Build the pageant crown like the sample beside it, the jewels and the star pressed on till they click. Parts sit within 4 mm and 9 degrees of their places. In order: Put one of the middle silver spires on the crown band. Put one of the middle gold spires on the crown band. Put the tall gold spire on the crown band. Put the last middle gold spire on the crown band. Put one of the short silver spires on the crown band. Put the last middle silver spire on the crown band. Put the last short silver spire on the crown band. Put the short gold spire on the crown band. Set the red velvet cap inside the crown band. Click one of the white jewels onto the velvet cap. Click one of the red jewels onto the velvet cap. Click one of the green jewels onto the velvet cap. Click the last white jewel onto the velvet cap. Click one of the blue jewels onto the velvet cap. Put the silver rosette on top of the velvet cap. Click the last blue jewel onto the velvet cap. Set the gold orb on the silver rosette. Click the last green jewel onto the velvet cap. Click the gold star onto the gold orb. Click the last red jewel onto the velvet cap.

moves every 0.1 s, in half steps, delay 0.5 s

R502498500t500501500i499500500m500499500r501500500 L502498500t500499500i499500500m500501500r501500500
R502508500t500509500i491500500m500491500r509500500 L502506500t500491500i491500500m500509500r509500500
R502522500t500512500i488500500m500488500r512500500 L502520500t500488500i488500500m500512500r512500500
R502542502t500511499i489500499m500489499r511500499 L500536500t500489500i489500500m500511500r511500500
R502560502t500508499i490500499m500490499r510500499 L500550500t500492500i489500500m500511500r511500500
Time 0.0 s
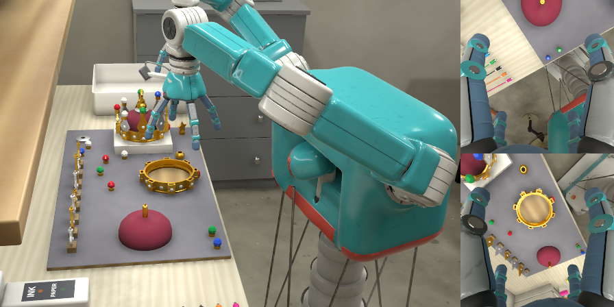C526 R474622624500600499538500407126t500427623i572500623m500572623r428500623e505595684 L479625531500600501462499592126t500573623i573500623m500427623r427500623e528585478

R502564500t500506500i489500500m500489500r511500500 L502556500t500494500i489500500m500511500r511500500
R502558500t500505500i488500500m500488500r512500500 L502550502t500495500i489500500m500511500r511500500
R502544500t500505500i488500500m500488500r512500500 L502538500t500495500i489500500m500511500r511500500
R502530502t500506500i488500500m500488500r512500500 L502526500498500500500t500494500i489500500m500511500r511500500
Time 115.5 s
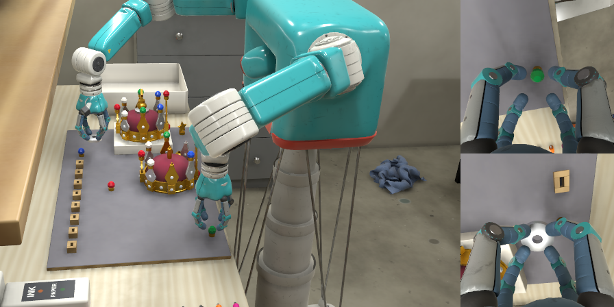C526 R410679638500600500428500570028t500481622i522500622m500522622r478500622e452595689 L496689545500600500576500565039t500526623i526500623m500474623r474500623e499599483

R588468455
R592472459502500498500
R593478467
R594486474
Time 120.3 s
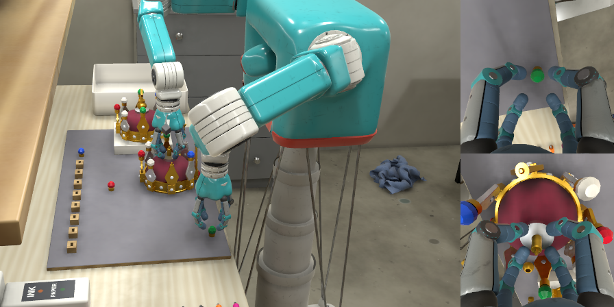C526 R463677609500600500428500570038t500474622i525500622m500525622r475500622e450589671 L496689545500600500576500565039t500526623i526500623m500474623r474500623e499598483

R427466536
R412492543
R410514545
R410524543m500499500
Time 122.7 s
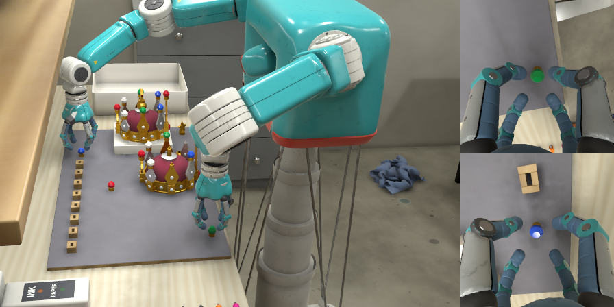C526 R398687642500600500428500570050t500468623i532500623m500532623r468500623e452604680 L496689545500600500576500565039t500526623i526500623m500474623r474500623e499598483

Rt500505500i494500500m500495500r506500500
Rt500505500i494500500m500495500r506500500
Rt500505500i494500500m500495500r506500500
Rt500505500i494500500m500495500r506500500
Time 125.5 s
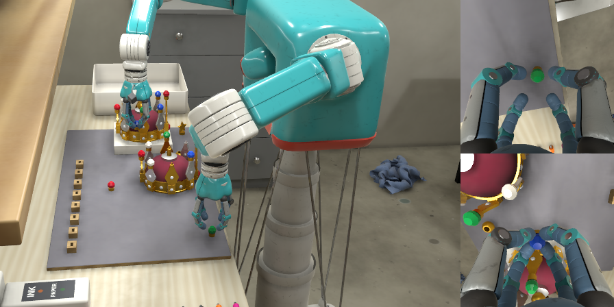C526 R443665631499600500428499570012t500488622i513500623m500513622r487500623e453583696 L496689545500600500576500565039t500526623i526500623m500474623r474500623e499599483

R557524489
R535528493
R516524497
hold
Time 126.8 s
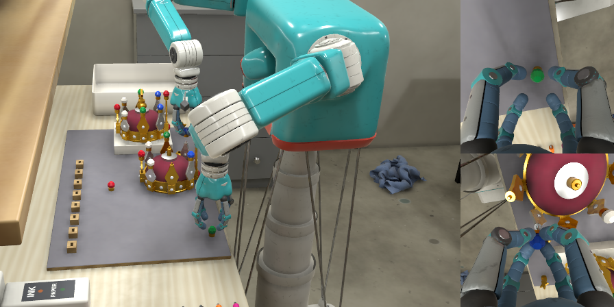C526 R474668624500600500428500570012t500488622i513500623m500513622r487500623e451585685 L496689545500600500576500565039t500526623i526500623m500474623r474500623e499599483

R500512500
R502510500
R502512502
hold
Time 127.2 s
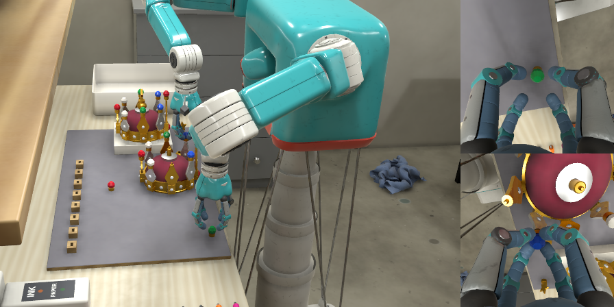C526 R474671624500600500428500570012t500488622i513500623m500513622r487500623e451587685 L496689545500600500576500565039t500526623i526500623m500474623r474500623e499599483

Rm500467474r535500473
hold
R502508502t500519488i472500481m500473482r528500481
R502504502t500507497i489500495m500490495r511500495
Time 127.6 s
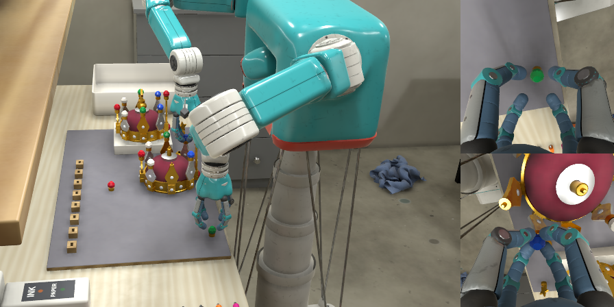C526 R474672623500600500428500570012t500488622i513500623m500513622r487500623e451588684 L496689545500600500576500565039t500526623i526500623m500474623r474500623e499599483

R502498502t500499500i501500500m500501500r499500500
Rt500498500i502500500m500502500r498500500
Rt500497500i503500500m500503500r498500500
R502498500t500497500i503500500m500503500r497500500
R502494500t500487500i513500499m500512500r487500499
R502480502500498500500t500486500i515500499m500514500r485500499
R503464506500496500500i512500500r488500500e503468506
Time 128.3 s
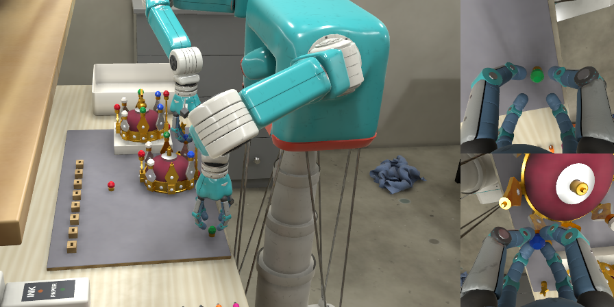C526 R474672624500600500428500570015t500486623i514500624m500514623r486500623e451588684 L496689545500600500576500565039t500526623i526500623m500474623r474500623e499599483

R508458525500484500500
R514462545500472500500
R509478557500468500500t500499500
R497494558500466500500
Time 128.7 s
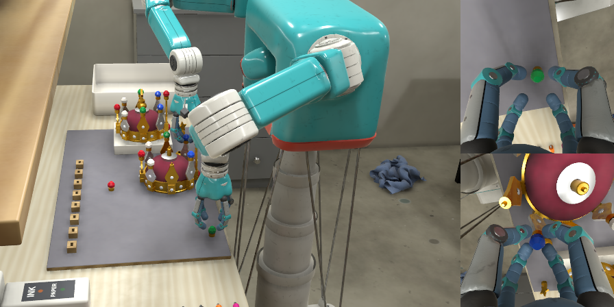C526 R474672624500600500428500570026t500480623i519500623m500519623r481500623e451588684 L496689545500600500576500565039t500526623i526500623m500474623r474500623e499599483

R488512551498466500500
R481526541498466500500
R479538530500466500500
R480544520500466500500
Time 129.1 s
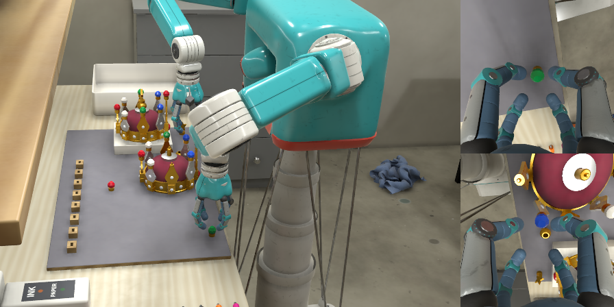C526 R476665629500600500421500561047t500470623i530500623m500530623r470500623e452581690 L496689545500600500576500565039t500526623i526500623m500474623r474500623e499599483

R483552515500466502500
R489554509500466502500e493530491
R494556505498468500500e493530487 Le500502500
R496554504498472500500
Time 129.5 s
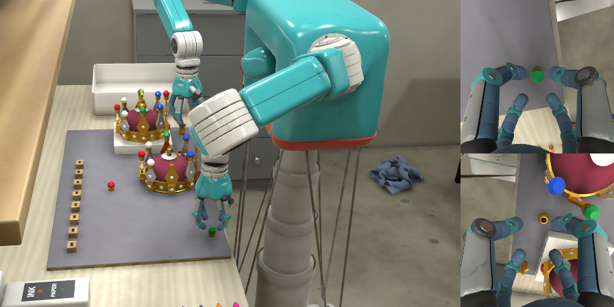C526 R473667640500600500408500539048t500469623i530500623m500531623r469500623e456580702 L496689545500600500576500565039t500526623i526500623m500474623r474500623e499599483

R500542502500482500500
R502528500500492500500
R500512500
R500502500
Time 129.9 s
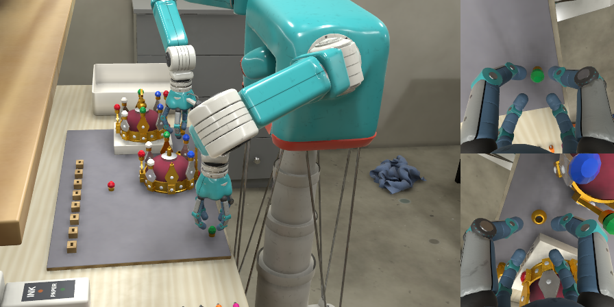C526 R469680644500600500401500510048t500469623i530500623m500531623r469500623e455588702 L496689545500600500576500565039t500526623i526500623m500474623r474500623e499599483

hold
hold
R502512498t500505500i495500500m500496500r505500500
R502528496
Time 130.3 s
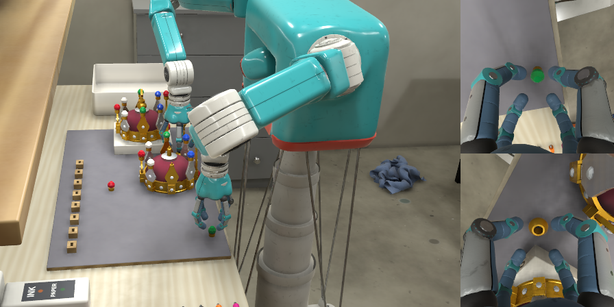C526 R468688644501600500400501499048t500469623i530500623m500531623r469500623e455592700 L496689545500600500576500565039t500526623i526500623m500474623r474500623e499599483

R502530498t500505500i495500500m500496500r505500500
R502522500t500505500i495500500m500496500r505500500
R504512500t500505500i495500500m500496500r505500500
R502502500500500502500t500505500i495500500m500496500r505500500
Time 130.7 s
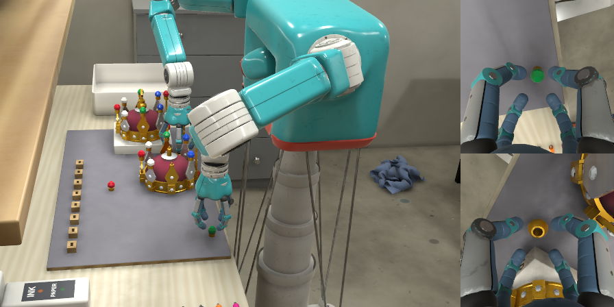C526 R468689644500600500400500499048t500469623i530500623m500531623r469500623e455592700 L496689545500600500576500565039t500526623i526500623m500474623r474500623e499599483

Rt500505500i495500500m500496500r505500500
Rt500505500i495500500m500496500r505500500
Rt500505500i495500500m500496500r505500500
Rt500499500i499500500m500498501r500500499
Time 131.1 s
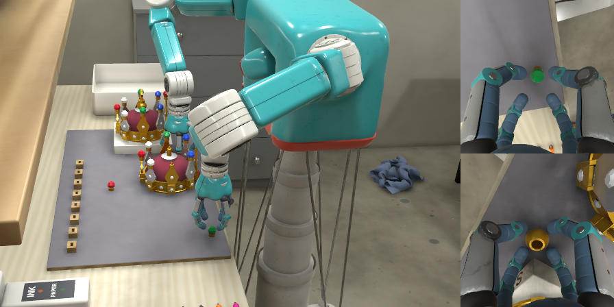C526 R469696644501600500400501499036t500476623i524500623m500526623r476500623e454597699 L496689545500600500576500565039t500526623i526500623m500474623r474500623e499599483

Rt500504498i493500497m500494498r507500497
R500494500t500508495i487500493m500488494r514500493
R500478500t500512494i482500490m500484491r518500491
R500458500i483500492
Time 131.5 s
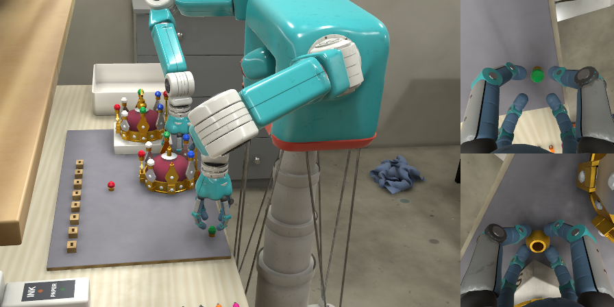C526 R469696644500600500400500499027t500482623i520500624m500522623r480500624e454598699 L496689545500600500576500565039t500526623i526500623m500474623r474500623e499599483

R500432496i484500492m500485493r517500492
R501412492e500432504
R499402482
R496404470
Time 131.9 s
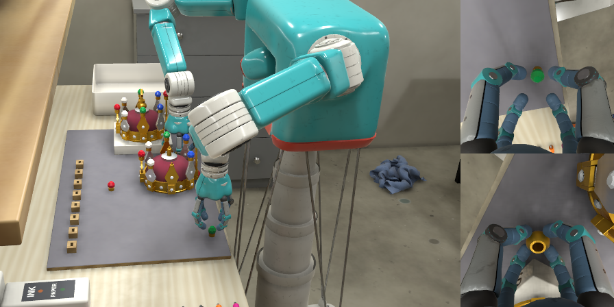C526 R468695644500600500400500499024t500483622i518500623m500520623r481500623e454598699 L496689545500600500576500565039t500526623i526500623m500474623r474500623e499599483

R492418447502498500500
R490440427
R489468411
R488490405e483504412
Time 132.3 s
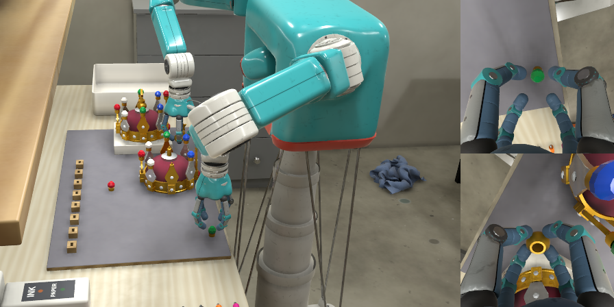C526 R468679642500600500400500499024t500483622i518500623m500520622r481500623e455587700 L496689545500600500576500565039t500526623i526500623m500474623r474500623e499599483

R489506415e489512417
R492512431
R496516455
R498514474
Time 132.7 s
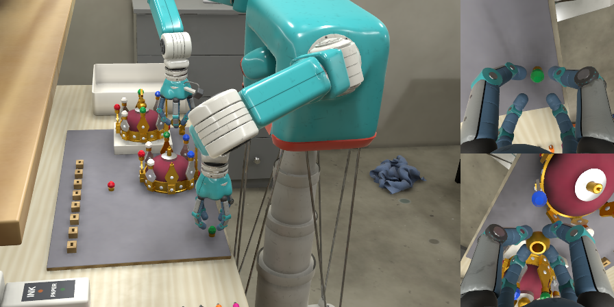C526 R466663626500600500400500498024t500483622i518500623m500520622r481500623e452576688 L496689545500600500576500565039t500526623i526500623m500474623r474500623e499599483

R501508488
hold
hold
hold
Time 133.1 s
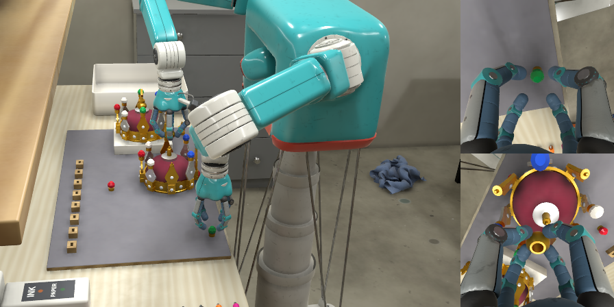C526 R464665612500600500400500498024t500483622i518500623m500520622r481500623e451578675 L496689545500600500576500565039t500526623i526500623m500474623r474500623e499599483

R502498500
R502500498
R504504498
R504506500
R502508500
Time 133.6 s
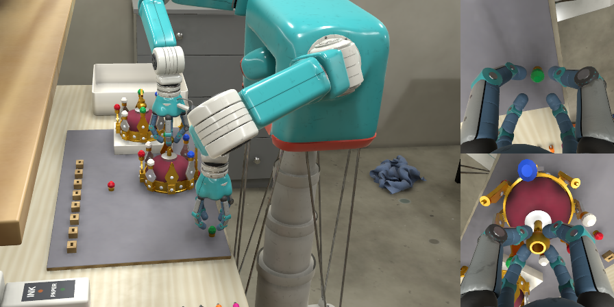C526 R464667609500600500400500498024t500483622i518500623m500520622r481500623e451581672 L496689545500600500576500565039t500526623i526500623m500474623r474500623e499599483

R500508500
R500508500
R502508500
R502508500
R502508500
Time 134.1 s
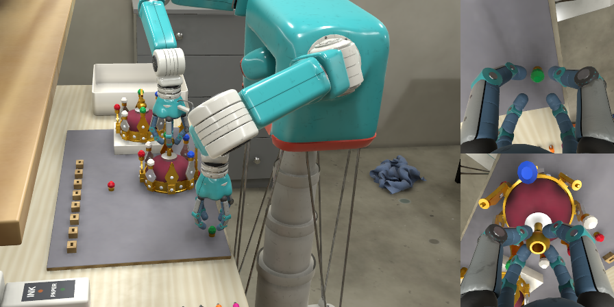C526 R464669609500600500400500498024t500483622i518500623m500520622r481500623e451582671 L496689545500600500576500565039t500526623i526500623m500474623r474500623e499599483

R502508500
R502508500
R500508500
R502508500
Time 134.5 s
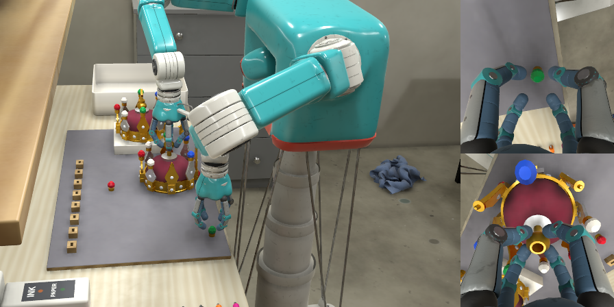C526 R464671609500600500400500498024t500483622i518500623m500520622r481500623e450583671 L496689545500600500576500565039t500526623i526500623m500474623r474500623e499599483

R502508500
R502508500
R502508500
R502508500t500510496m499485493
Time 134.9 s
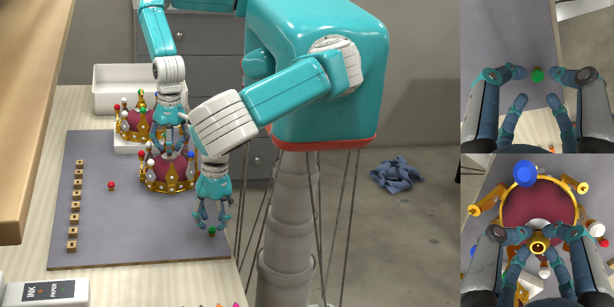C526 R464673609500600500400500498024t500483622i518500623m500520622r481500623e450585670 L496689545500600500576500565039t500526623i526500623m500474623r474500623e499599483

R502496500i485500493m499485493
Rt500509496m499485493
Rm499485493
Rm498485493
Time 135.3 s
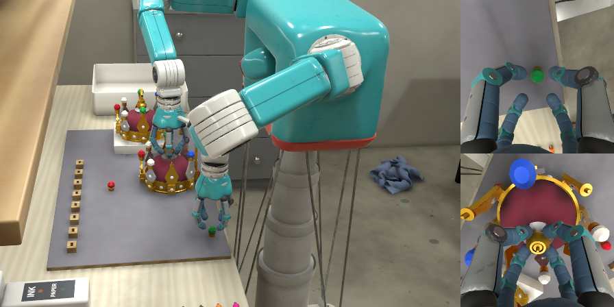C526 R464676609500600500400500498024t500483622i517500623m500520622r481500623e450587670 L496689545500600500576500565039t500526623i526500623m500474623r474500623e499599483

Rm498485493
Rm498485493
Rt500508496i487500494m499487494r515500493 Lt500498500i498500500m500502500r503500500
Rt500503499i495500498m499494498r506500498 L502508500t500495500i495500500m500505500r505500500
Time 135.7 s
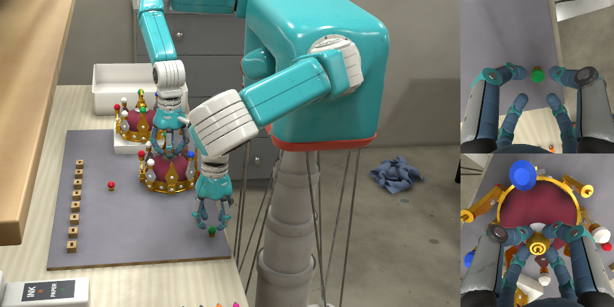C526 R464676609500600500400500498023t500484623i517500622m500520622r481500623e450587670 L496689545500600500576500565039t500526623i526500623m500474623r474500623e499599483

R500496502t500499500i501500500m500501500r499500500 L504522502r505500500
Rt500498500i502500500m500502500r498500500 L504526502t500495500i495500500m500505500r505500500
R502496500t500497500i503500500m500503500r497500500 L502522502t500495500i495500500m500505500r505500500
R502482502t500496500i503500500m500503500r497500500 L500512500t500495500i495500500m500505500r505500500
R500462504t500493500i507500500m500506500r494500500 Lt500495500i495500500m500505500r506500500
R486446523t500494500 Lt500495500i495500500m500505500r506500500
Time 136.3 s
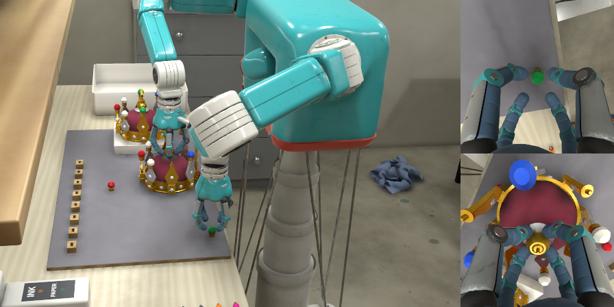C526 R464676609500600500400500498025t500483623i518500623m500521622r481500623e450587670 L496690545500600500576500565033t500523623i523500623m500477623r477500623e499600483

R470438546t500495500m500502500 Lt500495500i495500500m500505500r506500500
R465440563 Lt500497500m500506500
R464442573 Lt500492496i488500494m500512494r513500493
R467444582m500500501 L502498500t500483489i475500483m500525483r526500482
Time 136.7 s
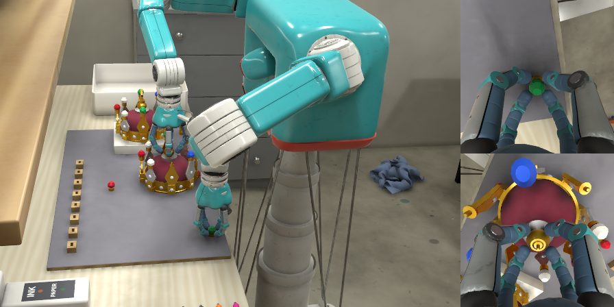C526 R464674609500600500400500498032t500479623i521500623m500524622r477500623e450586670 L496695546500600500576500565022t500517623i518500623m500482623r483500623e499604484

R473446584 Lt500475482i465500471m500535471r535500470
R481446587e539460589 L497486508m500534472
R487448587 L490472519t500477483i467500473
R495450592 L477460540r533500472
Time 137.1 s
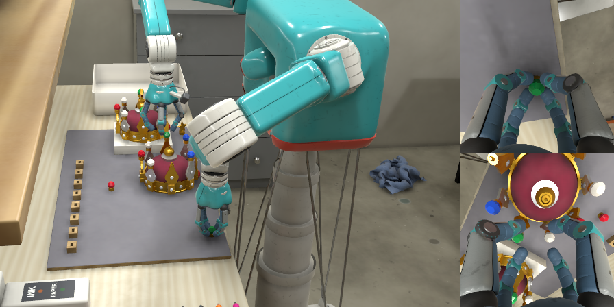C526 R457661620500600500400500498041t500473623i526500623m500527622r473500623e451577682 L496695546500600500576500565015t500514624i515500624m500485624r486500625e499604484

R502454593 L465454561
R512462595500502500500 L458448575
R522472596 L455446579
R532492595 L455442579
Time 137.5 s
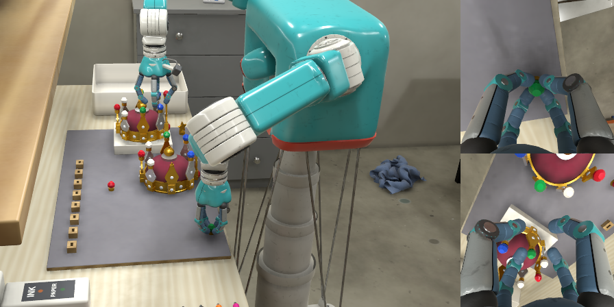C526 R452649639500600500400500498042t500473623i527500623m500528623r473500623e458569702 L496693547500600500576500565012t500512622i513500623m500487623r488500623e499603484

R537516589 L456442577e460466569
R538542575e564512551 L453446578
R537562561 L454450576
R532580545500500500500 L458460571
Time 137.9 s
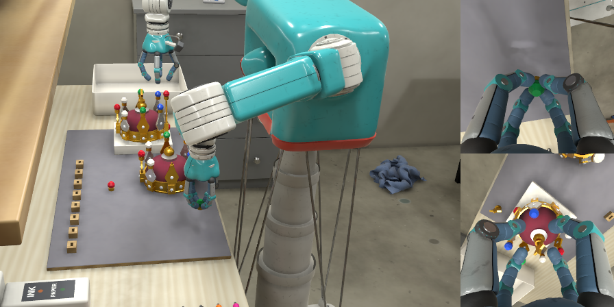C526 R454640662500600499400500499042t500473623i527500623m500528623r473500623e477564727 L486681563500600500576500565012t500512622i513500623m500487623r488500623e488598497

R527590532 L465474563
R520592522 L472490546
R513590513 L484502529
R509582507 L493504515
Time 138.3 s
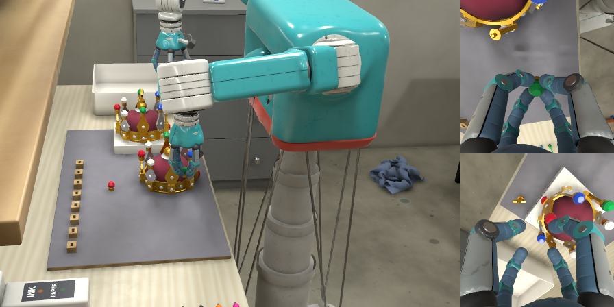C526 R462649680500600500400500499042t500473623i527500623m500528623r473500623e491567739 L476670580500600500576500565012t500512622i513500623m500487623r488500623e480592512

R508566505e471528490
R504550502
R502540500
R502524500498500500500
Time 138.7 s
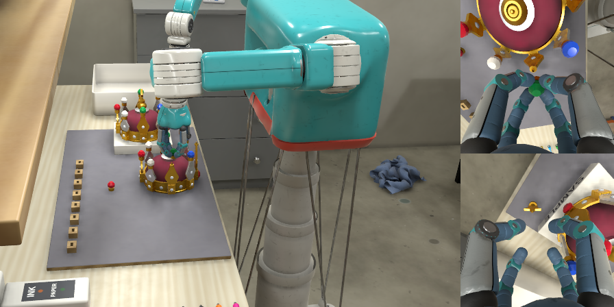C526 R466667685500600500400500499042t500473623i527500623m500528623r473500623e490573741 L470667590500600500576500565012t500512622i513500623m500487623r488500623e478591521

hold
hold
hold
L500504498
